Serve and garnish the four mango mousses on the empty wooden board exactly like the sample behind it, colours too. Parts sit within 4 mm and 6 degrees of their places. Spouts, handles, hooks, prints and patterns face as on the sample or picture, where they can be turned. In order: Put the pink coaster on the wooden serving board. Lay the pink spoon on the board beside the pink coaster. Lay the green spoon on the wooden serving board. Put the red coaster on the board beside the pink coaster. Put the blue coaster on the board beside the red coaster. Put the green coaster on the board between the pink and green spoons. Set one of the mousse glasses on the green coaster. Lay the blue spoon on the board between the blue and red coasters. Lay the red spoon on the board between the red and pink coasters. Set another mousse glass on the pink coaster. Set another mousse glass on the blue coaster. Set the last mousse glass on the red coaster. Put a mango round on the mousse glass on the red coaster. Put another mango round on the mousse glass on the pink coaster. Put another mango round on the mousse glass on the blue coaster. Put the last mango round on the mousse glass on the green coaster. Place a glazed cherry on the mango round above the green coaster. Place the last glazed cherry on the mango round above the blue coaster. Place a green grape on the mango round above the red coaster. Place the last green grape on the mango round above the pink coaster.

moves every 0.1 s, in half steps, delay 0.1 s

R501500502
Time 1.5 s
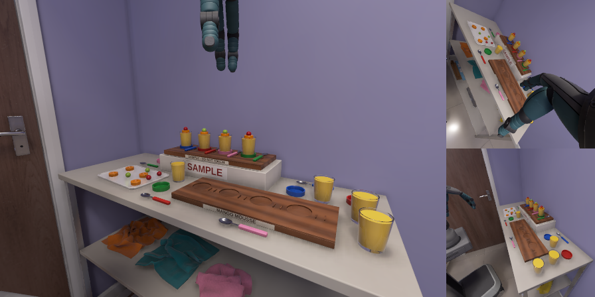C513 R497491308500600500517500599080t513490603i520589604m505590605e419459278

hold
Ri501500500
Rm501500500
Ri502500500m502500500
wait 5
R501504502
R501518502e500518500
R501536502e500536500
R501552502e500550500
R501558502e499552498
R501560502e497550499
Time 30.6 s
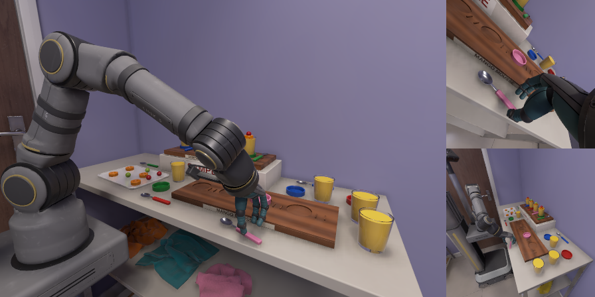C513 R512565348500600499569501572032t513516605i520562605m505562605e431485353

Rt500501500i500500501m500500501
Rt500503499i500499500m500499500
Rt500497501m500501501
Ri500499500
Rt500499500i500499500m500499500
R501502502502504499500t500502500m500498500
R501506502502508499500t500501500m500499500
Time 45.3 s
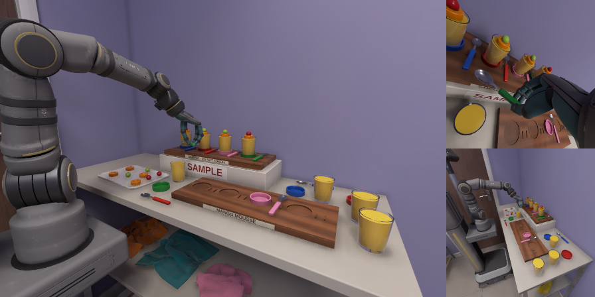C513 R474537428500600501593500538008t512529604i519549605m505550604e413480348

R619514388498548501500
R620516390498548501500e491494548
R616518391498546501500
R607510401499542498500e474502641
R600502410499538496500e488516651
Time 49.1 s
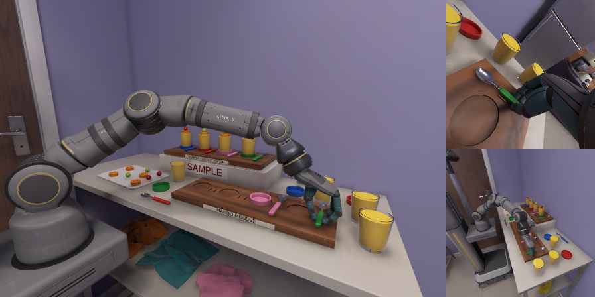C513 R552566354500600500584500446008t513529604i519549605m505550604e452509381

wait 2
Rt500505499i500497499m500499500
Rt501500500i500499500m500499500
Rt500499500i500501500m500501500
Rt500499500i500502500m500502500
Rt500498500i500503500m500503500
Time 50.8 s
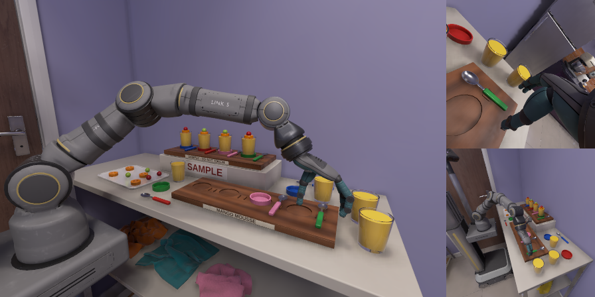C513 R549554349500600500584500446071t512498605i520582606m506582606e449503378

R477474466
R488488483
hold
R500498500
hold
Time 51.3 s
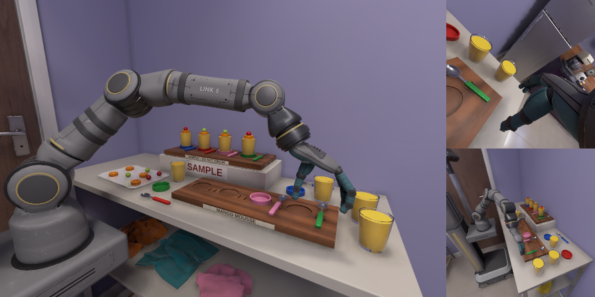C513 R544549341500600501583501445073t512496605i520582605m506582606e445498375

hold
hold
B499495500
B498486500
B496475500
B495466500
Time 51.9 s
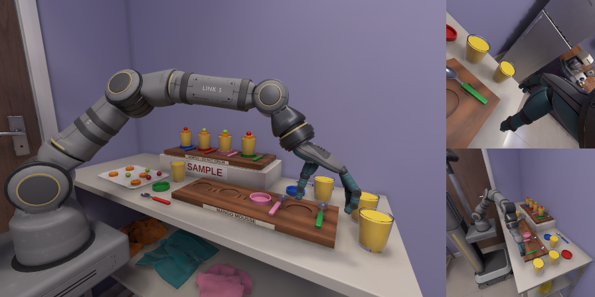C513 R546548339500600501583500445073t512496605i520582605m506582606e447498373

B494457500
B493449500
B491443500
B490437500
B490433500
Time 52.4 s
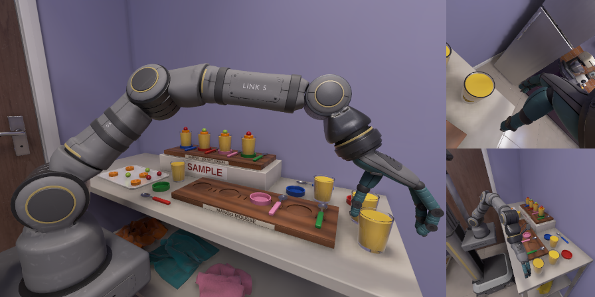C513 R566549322500600501583501445073t512496605i520582605m506582606e465498358

B490430500
B490430500
B490430501
B490432501
B490436500
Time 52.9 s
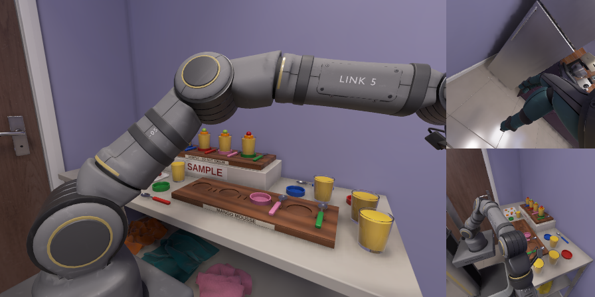C513 R594549298500600501584501445073t512496605i520582605m506582606e492498334

B491441500
B492447500
R499498503 B494455500
B495464500
B496473500
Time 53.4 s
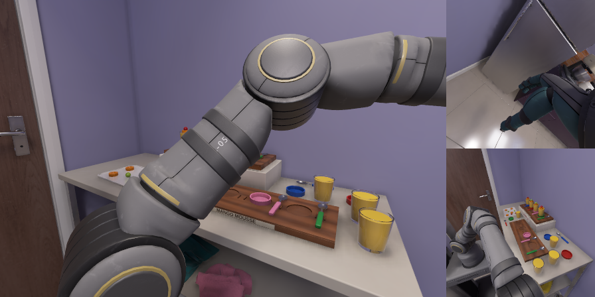C513 R615549279500600501584501445073t512496605i520582605m506582606e515498314

B497483500
B499493500
hold
hold
hold
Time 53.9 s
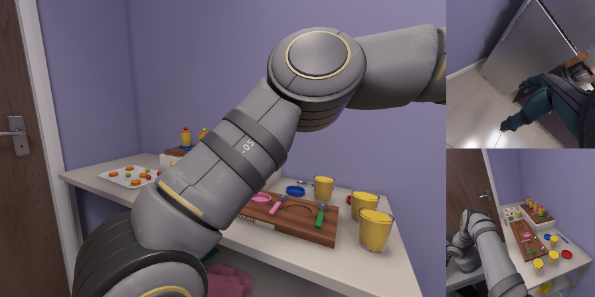C513 R620548276500600501584501445073t512496605i520582605m506582606e521498309

hold
R505498520500496500500
R511494543498490501500
R520492576498480501500
R525488601498472501500
R525486618499462498500
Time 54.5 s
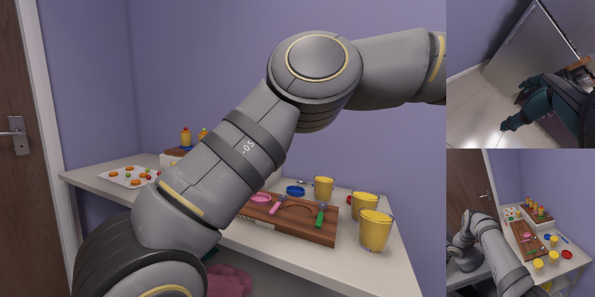C513 R621548282500600500586501450073t512496605i520582605m506582606e521499311

R519486627500458500500
R512486625500454500500
R508486618500454500500
R501486610502454499500
R497486605502454499500
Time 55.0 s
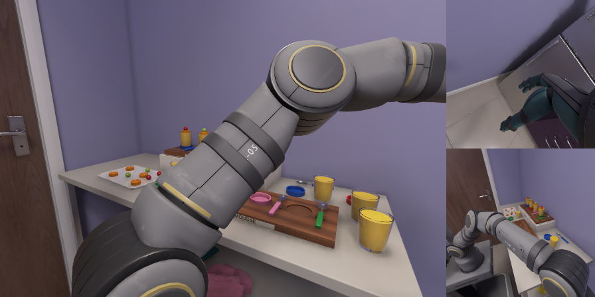C513 R626545309500600499598500480073t512496605i520582605m506582606e521500313

R491488601502454499500
R489488600500452500500
R483488595500452500500
R478488595500454500500
R473488592502454499500
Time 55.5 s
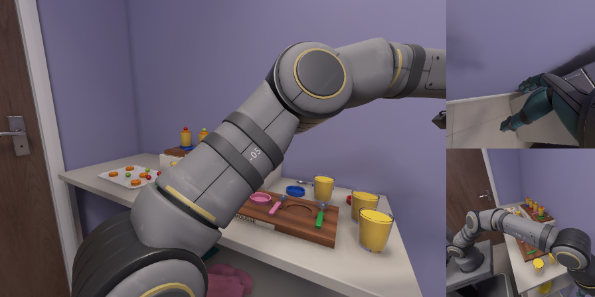C513 R624542332500600499599500516073t512496605i520582605m506582606e521500314

R470488594503454501500
R465488593501454502500
R461488594500454500500
R453490595500454500500
R446494598500454500500
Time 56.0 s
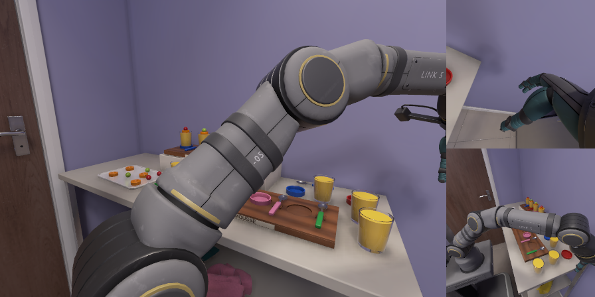C513 R617539353500600500587500550073t512496605i520582605m506582606e521501316

R436504601500454500500
R430518601501454502500
R430542595503456501500
R434566583503462501500
R446592564500474500500
